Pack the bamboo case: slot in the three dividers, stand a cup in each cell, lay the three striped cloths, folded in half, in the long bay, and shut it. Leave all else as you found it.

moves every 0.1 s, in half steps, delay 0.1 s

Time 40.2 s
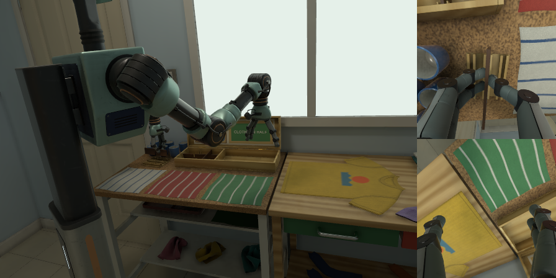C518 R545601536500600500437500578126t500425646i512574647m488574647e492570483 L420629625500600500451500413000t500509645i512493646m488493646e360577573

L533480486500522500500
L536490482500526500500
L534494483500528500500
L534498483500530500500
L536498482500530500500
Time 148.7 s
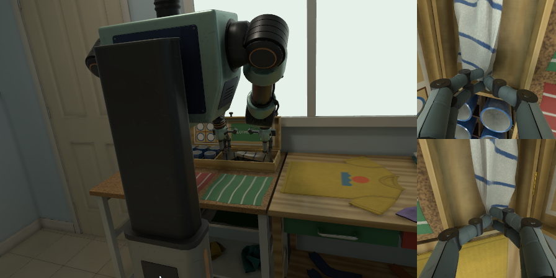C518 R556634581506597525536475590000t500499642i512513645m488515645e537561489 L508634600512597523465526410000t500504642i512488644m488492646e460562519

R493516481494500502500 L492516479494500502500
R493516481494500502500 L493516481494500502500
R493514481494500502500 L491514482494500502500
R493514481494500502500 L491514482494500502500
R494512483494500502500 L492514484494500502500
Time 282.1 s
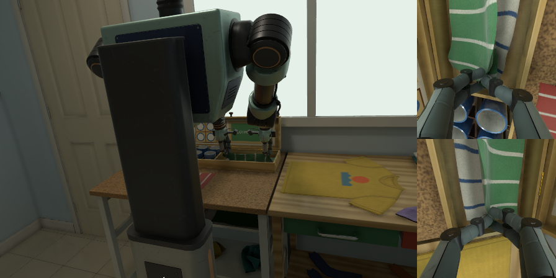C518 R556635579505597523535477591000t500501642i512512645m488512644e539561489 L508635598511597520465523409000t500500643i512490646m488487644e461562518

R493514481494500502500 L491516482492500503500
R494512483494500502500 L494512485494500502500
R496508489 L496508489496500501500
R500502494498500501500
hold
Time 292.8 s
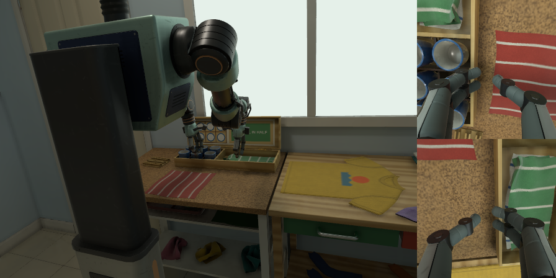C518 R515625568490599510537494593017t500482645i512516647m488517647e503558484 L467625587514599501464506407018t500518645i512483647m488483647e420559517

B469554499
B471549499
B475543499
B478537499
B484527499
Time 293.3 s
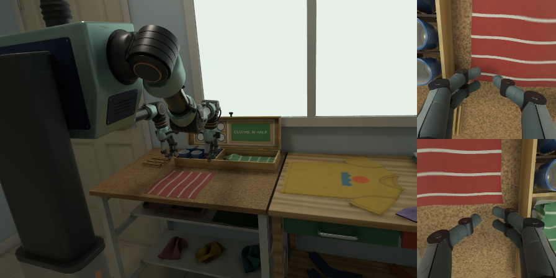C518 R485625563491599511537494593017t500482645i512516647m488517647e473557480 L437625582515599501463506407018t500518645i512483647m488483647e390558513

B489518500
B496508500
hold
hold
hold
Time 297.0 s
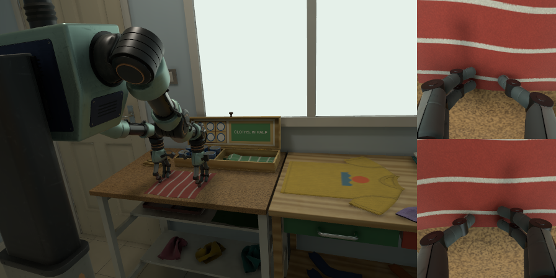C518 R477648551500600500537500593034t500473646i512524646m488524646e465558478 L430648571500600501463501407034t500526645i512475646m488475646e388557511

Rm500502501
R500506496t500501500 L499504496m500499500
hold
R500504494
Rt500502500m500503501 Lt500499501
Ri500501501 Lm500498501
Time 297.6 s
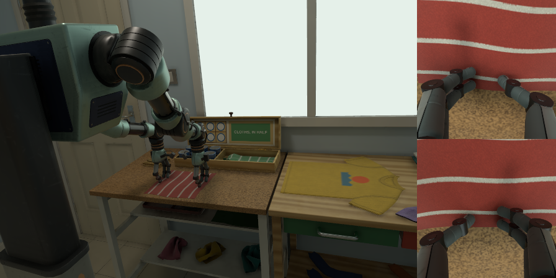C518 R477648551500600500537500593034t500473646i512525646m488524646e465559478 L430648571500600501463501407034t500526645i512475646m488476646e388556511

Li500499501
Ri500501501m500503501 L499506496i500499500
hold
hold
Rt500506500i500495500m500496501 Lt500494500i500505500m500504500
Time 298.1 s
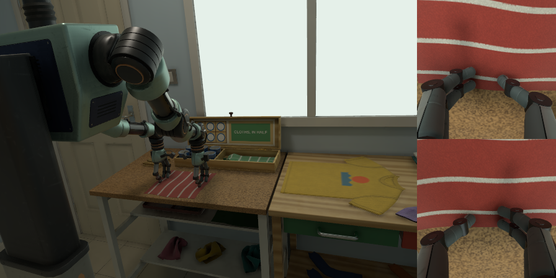C518 R477648551500600501537500593034t500474646i512525647m488525646e465559478 L430648571500600500463500407034t500526646i512475646m488475646e389556512

Rm500496500 L499504496500500500500m500505500
R500506496i500494500m500495500 Lt500499500
Rt500506500i500494500m500494500 L499504498i500505500m500505500
Rt500502500i500494500 Li500505500m500505500
Ri500493499m500494499 L499502496i500505500m500505500
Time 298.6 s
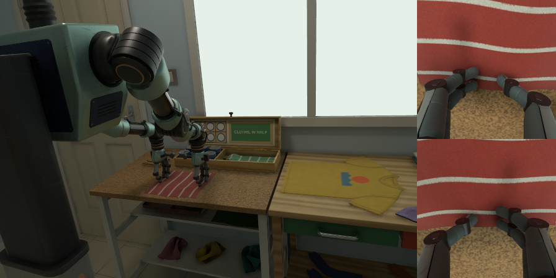C518 R477648551500600501537499593027t500478646i512522647m488522647e465558478 L430648571500600500463500407029t500526646i512481647m488479647e389556512

Rt500500499i500493499m500493499 Li500505500m500506500
Ri500493499 L498504494i500505500
Ri500498499m500495500 Li500505500m500506499
Rm500495500 Li500505500m500502499
Li500505500
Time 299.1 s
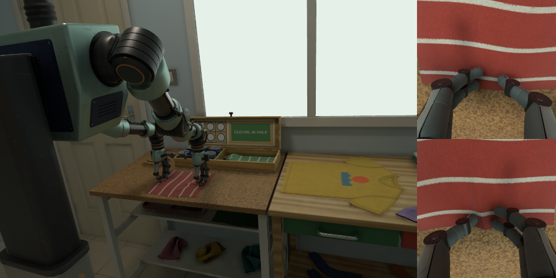C518 R477648552500600501537499593023t500478646i512520647m488515647e465559478 L430648572500600501463501407025t500526646i512488647m488481647e389556511

R496506489497500499500m500495500 Li500505500
Rt500503499i500497499m500497499 Li500505500
Rt500507498i500495499m500495498 L498504494i500505500
Rt500508497i500494498m500493497 Li500506500
R498506490 Li500504499
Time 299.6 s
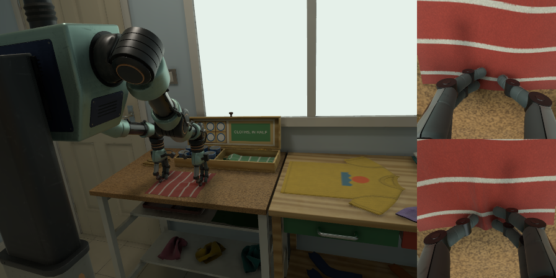C518 R477648551501600501537499593017t500482644i512516646m488515647e465559478 L430648572500600501463500407022t500526646i512492647m488482646e389556512

Rt500504499m500493498 L497504492498500501500t500495498m500502499
R498506490 Lt500491498i500505497m500505499
Ri500499500 Lt500490497i500507497m500506498
Rt500501500
Ri500499500m500495499 Lt500495499m500504499
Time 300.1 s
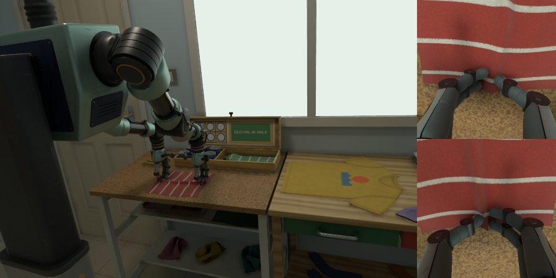C518 R477648552501600501537499593008t500487643i512512645m488512645e465558478 L430648572500600500463500407011t500519644i512497645m488486645e389555513

R496506489t500501500i500499500 L495502491i500503499
hold
Rt500501500i500499500 L495504493t500497499i500503499m500504499
Li500504499
Ri500499500
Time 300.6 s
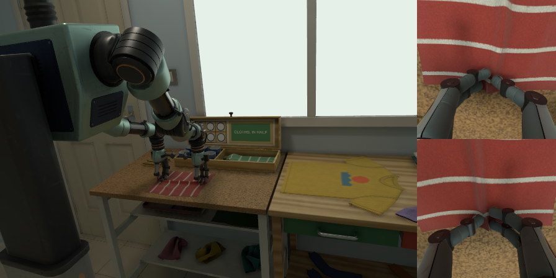C518 R477648552501600501537499593007t500488643i512511645m488512645e465558479 L430648572500600500463500407007t500517644i512499645m488487645e389554513

Rt500501500m500494499
Lm500503500
Ri500499500
Rt500501500
L497502491m500502500
Ri500499500m500494499
Rt500501500 Lt500497500i500504499
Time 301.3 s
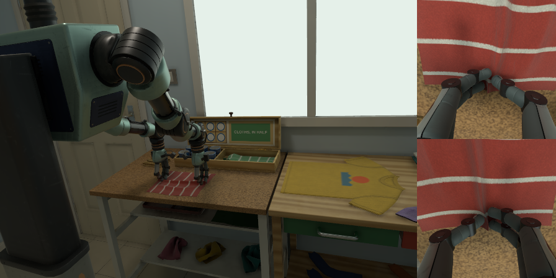C518 R477648552501600501537499593005t500488643i512510645m488511645e465558479 L430648572500600500463500407004t500516643i512499645m488490645e389554513

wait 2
Rt500502500i500499500m500494499 Lt500496499i500505499m500502500
L495504491
Rt500507497i500495498m500489497 Lt500490496i500510496m500506498
Rt500515492i500488495m500482493 L495502491t500483492i500516492m500513494
R495506487t500518491i500486494m500480492 Lt500481491i500518490m500515493
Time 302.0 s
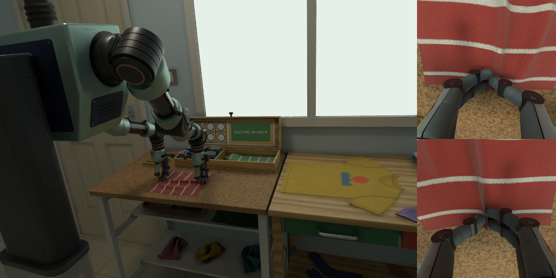C518 R477648552501600501537499593000t500491642i512507644m488508645e465558479 L430648572500600500463500407000t500509642i512502645m488496643e389555513

R495504487t500517491m500482492
hold
Ri500487494m500482492 L495502491t500484492m500511495
Rt500517491
hold
Lt500484491m500512494
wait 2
R498498490499502503500 L495496491499500498500
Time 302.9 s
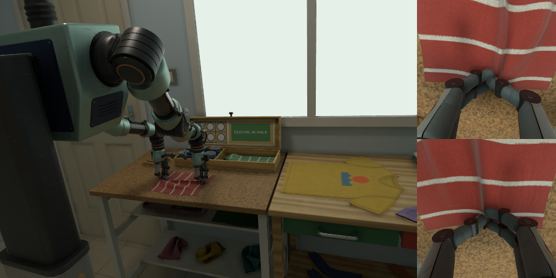C518 R477648552501600501537499593000t500492643i512506644m488507645e465558478 L430648572500600500463500407000t500508642i512503645m488498643e389555513

R498490488501502504500 L495488491
R498478490503500508500 L493476494500500496500
R500466494505500507500t500517491i500487494m500484492 L495466493501500491500
R501460497505500507500 L496460495499500492500
R499462498505500507500 L497462497500500494500
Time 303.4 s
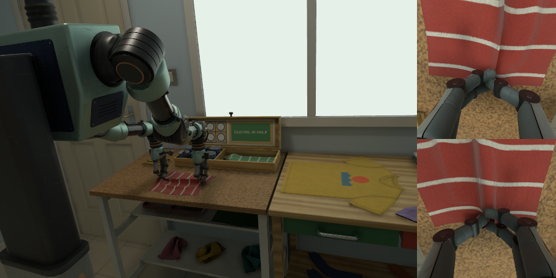C518 R477643550496600503537499593000t500493642i512505644m488503645e463565472 L429643571505600500463502407000t500506641i512506643m488498644e386564505

R500476500m500484492 L497476499499500496500t500486493
L499492498499500498500
hold
Ri500486494 Lm500512494
Lt500486492
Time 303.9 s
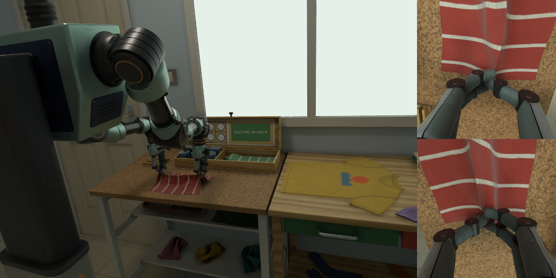C518 R477640551494600504538498593000t500493643i512505644m488503645e463565471 L429639571507600499463502407000t500505641i512506643m488498644e385565504

Rt500518490 Lm500510495
Rm500484491
hold
Li500509493
hold
Lt500488493i500507494m500508496
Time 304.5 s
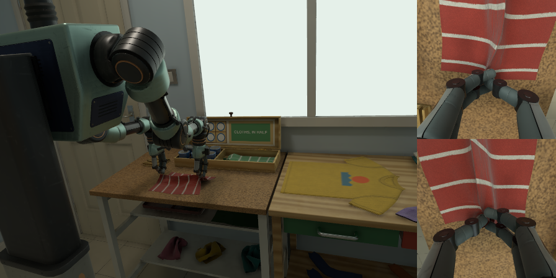C518 R477640551494600504538498593000t500493643i512504644m488503645e463565471 L429639571507600499463502407000t500504641i512505643m488502642e385565504

L499498498t500498498i500497499m500497500
L502498499501500502500t500514503i500482503m500483503
L504498499500500504500t500523505i500476504m500477504
L506496498500500504500t500524505
L507498495501500504500i500480502m500483502
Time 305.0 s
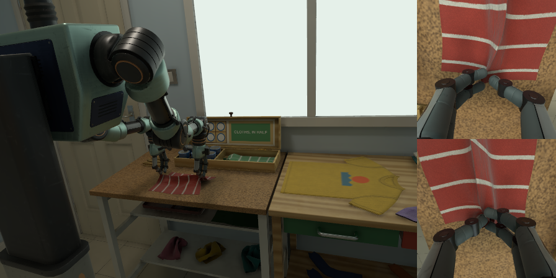C518 R477640551494600504538498593000t500493643i512504644m488503645e463565471 L430639571505600499463501407020t500521645i512485646m488483646e386563505

L505498496t500506501
L503500497501500504500i500493500
L504502499m500498500
L504506499501500502500t500499500i500500499
L499510496499500503500i500501500
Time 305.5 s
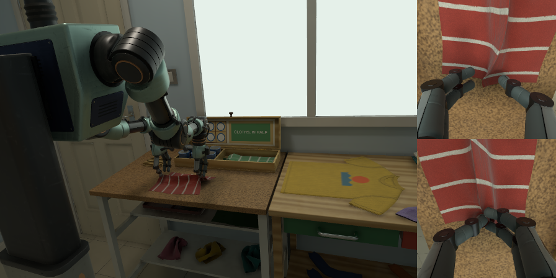C518 R477640551494600504538498593000t500493643i512504644m488503645e463565471 L432641571502600500463501407037t500527646i512474647m488474647e388561506

L499512496
L499514498501500502500
L499516496
L499514498501500502500
L497512497
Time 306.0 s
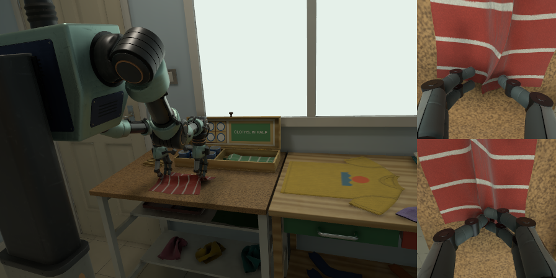C518 R477640551494600504538498593000t500493643i512504644m488503645e463565471 L432645571500600499463500407035t500527645i512475647m488474647e389557510

L497510497
L496508495
L497504497
hold
hold
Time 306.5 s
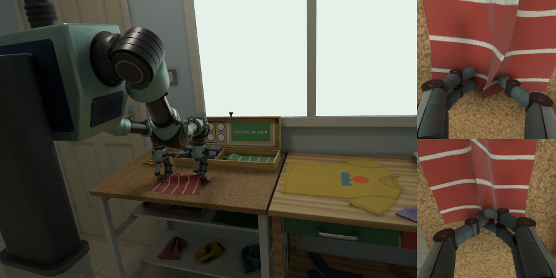C518 R477640551494600504538498593000t500493643i512504644m488503645e463565471 L432648571500600500463500407035t500527645i512475647m488474647e390554513

hold
hold
hold
L498494494
hold
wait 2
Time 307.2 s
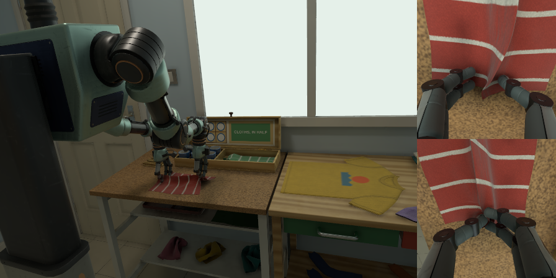C518 R477640551494600504538498593000t500493643i512504644m488503645e463565471 L432648571500600500463500407035t500527645i512475647m488474647e390555512

L498496494t500495500i500505500m500505500
hold
Lt500495500i500506500m500505500
L496496495t500495500i500506500m500505500
Lt500495500i500505500m500505500
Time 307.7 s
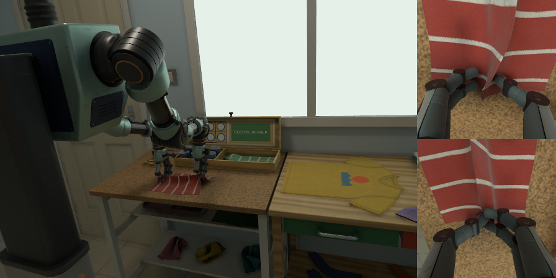C518 R477640551494600504538498593000t500493643i512504644m488503645e463565471 L432648571500600500463500407024t500521645i512481647m488479647e389556511

Lt500495500i500506500m500505500
Lt500495500i500506500m500505500
Lt500495500i500506500m500505500
Lt500495500i500506500m500505500
Lt500495500i500506500m500505500
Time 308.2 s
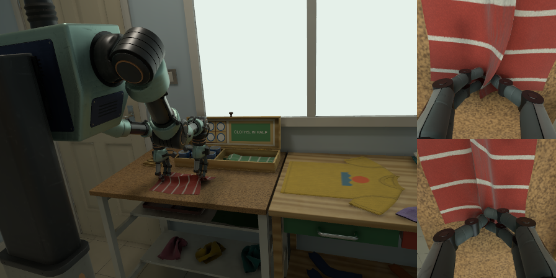C518 R477640551494600504538498593000t500493643i512504644m488503645e463565471 L432648570500600500463500407009t500514645i512489647m488486647e389556511

Lt500495500i500506500m500505500
Lt500495500i500506500m500505500
Lt500495500i500506500m500505500
Lt500495500i500507499m500505500
Lt500493500m500506500
Lt500498499i500504498m500507499
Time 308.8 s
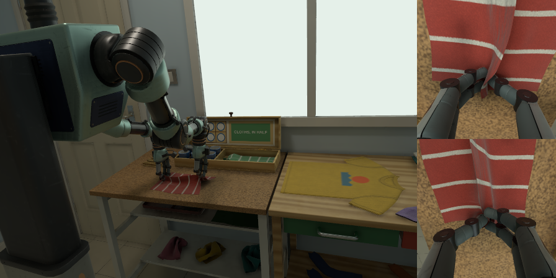C518 R477640551494600504538498593000t500493643i512504644m488503645e463565471 L432648571500600500463500407000t500510647i512494648m488491648e389556511

Lm500508499
Lt500492496i500508497m500506497
Lt500488495i500510496m500507496
Lt500486495i500511496m500508496
Lm500508496
hold
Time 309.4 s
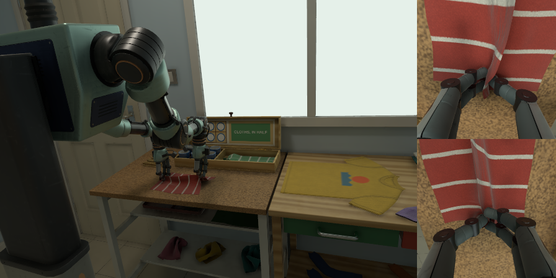C518 R477640551494600504538498593000t500493643i512504644m488503645e463565471 L432647571500600500463500407000t500510647i512494649m488493648e389556511

hold
hold
hold
Lt500486494i500513495m500510496
Lt500482491i500516493m500513494
Lt500481491m500514494
Li500516492
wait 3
R499496498 L497492497501500497500
R499492498 L497484497500500496500
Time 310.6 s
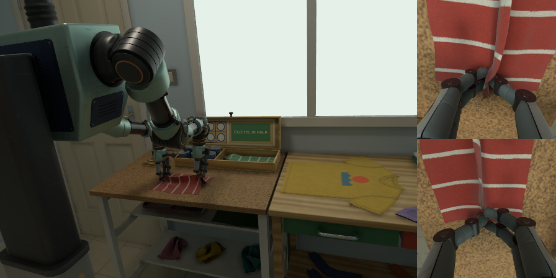C518 R477640551494600504538498593000t500493643i512504644m488503645e463565471 L432647571501600500463500407000t500509647i512494648m488493648e389557510

R500488500 L495476498500500494500
R498488501501498502500 L493468498499500492500
R498482501 L493464498498500490500
R500478500503500501500 L494462500498500490500
R501472502503500503500 L496460500499500492500
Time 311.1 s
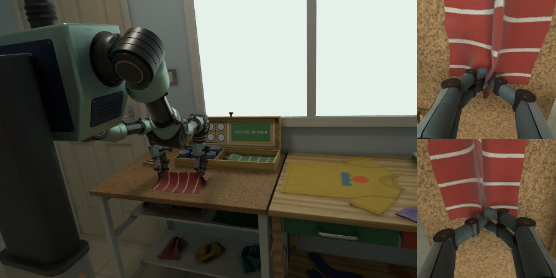C518 R477636552493600505537498593000t500493643i512504644m488503645e463566471 L430639571508600499463502407000t500509647i512495648m488493648e385564504

R501470502504500505500 L498464501500502494500
R502480499501500504500 L498478501499500496500
hold
hold
R499498498
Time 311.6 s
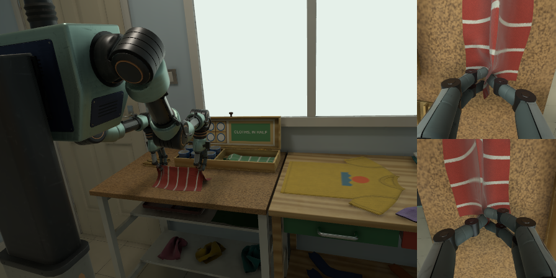C518 R477632552490599506537498593000t500493643i512504644m488503645e464566471 L430635571512599498463503407000t500509647i512495648m488494648e384566503

L499498496
hold
R499490498501500502500 L499490498499500498500
R500476500503500503500 L498474501500500496500
R501466502504500505500 L496464501500502494500
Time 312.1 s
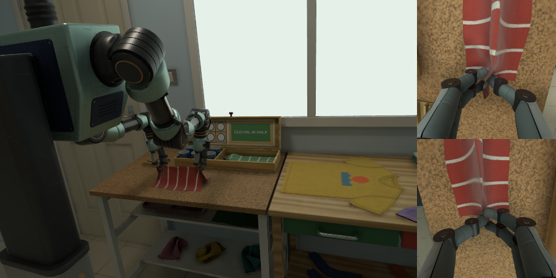C518 R477630552489599507537497593000t500493643i512504644m488503645e464566471 L430632571513599498463503407000t500509647i512495648m488494648e384566503

R501464502504500505500 L496462501498502494500
R501462502504500505500 L499462503498500494500
R501462502502500506500 L499462503500500494500
R501464502502500506500 L498464501500500494500
R501464502503500503500 L500462500499500496500
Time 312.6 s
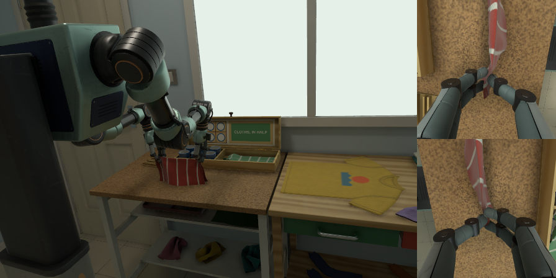C518 R478620554484598510537497593000t500493643i512504644m488503645e465566471 L430623572519598497463504407000t500509647i512495648m488494648e382567503

R500462500503500503500 L501462502499500496500
R500462500504498505500 L499462503498500494500
R500464500 L498462501498500494500
R500466500501500504500 L498464501500500496500
R498472501501500504500 L498472501500500496500
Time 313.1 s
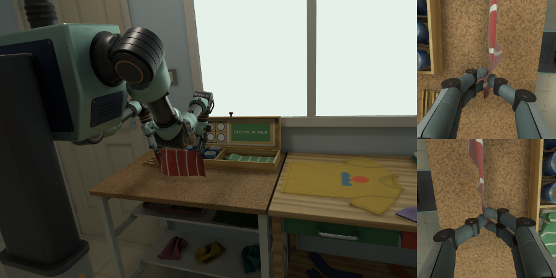C518 R478611554480597513537495593000t500493643i512504644m488503645e466565471 L430613573523597496463505407000t500509647i512495648m488494648e382566504

R500478500501500504500 L498480501
R500486500 L498486501
L499492498
R499496498
hold
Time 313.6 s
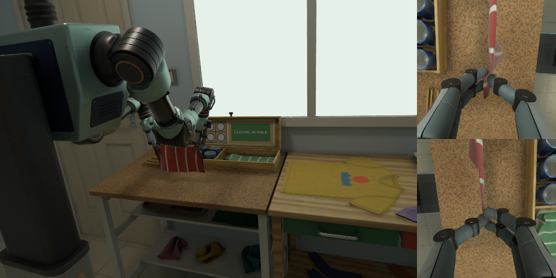C518 R478608555479597513537496593000t500493643i512504644m488503645e467565472 L430610574524597496463505407000t500509647i512495648m488494648e381566505

hold
hold
hold
L500500500
hold
L499498498
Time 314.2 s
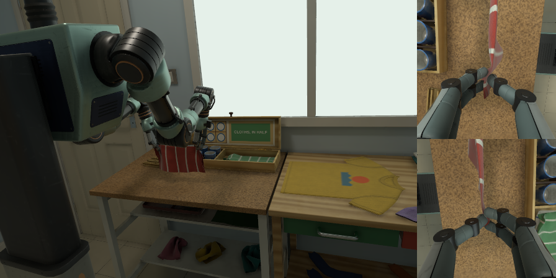C518 R478608555479597513537495593000t500493643i512504644m488503645e467565472 L430610574524597496463505407000t500509647i512495648m488494648e382566505

hold
hold
hold
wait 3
B503495500
B508486501
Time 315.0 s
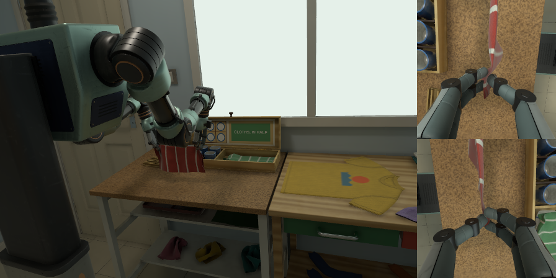C518 R478608555479597513537495593000t500493643i512504644m488503645e467565472 L431610574524597496463505407000t500509647i512495648m488494648e382566505

B514475501
B519466501
B524458501
B528451502
B530447502
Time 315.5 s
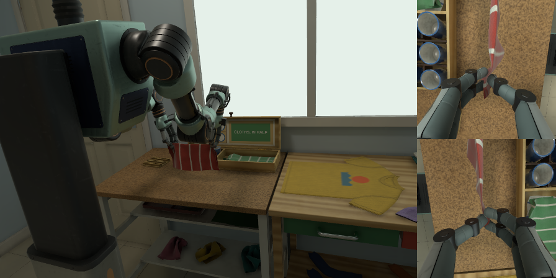C518 R500608559479597513536495593000t500493643i512504644m488503645e490565476 L453610577524597496464505407000t500509647i512495648m488494648e404566508

R499498496 B531445502
B531444502
B531444502
B530447501
B528451501
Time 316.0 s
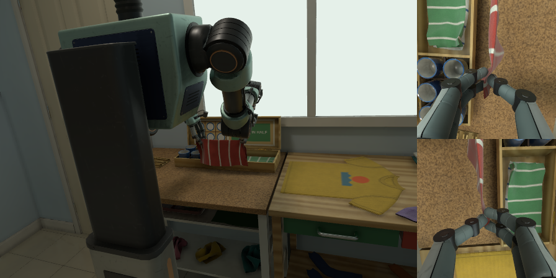C518 R534608564479597513536495593000t500493643i512504644m488503645e524565481 L486610582524597496464505407000t500509647i512495648m488494648e438566513

B523458501
B519466501
B515474501
B509485501
B504494501
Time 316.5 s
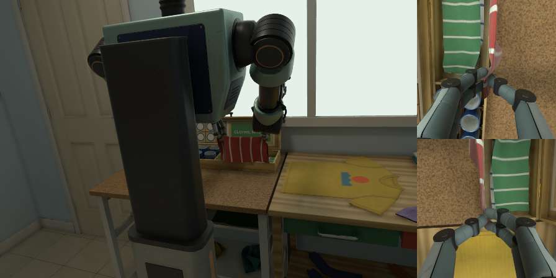C518 R553608567478597513535496593000t500493643i512504644m488503645e543565484 L506610585524597496465505407000t500509647i512495648m488494648e457566515

hold
hold
hold
hold
hold
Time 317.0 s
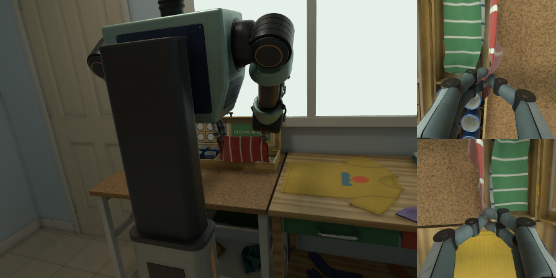C518 R552608567479597513535495593000t500493643i512504644m488503645e543565484 L505610585524597496465505407000t500509647i512495648m488494648e457566516

hold
hold
hold
hold
hold
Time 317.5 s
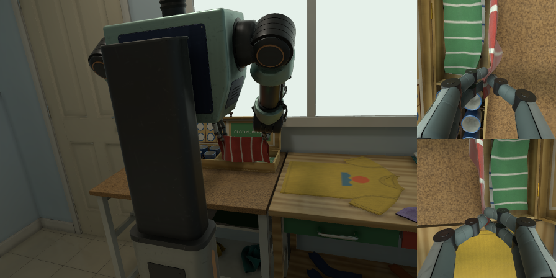C518 R553608567479597513535495593000t500493643i512504644m488503645e543565484 L505610585524597496465505407000t500509647i512495648m488494648e457566516

hold
hold
hold
hold
hold
hold
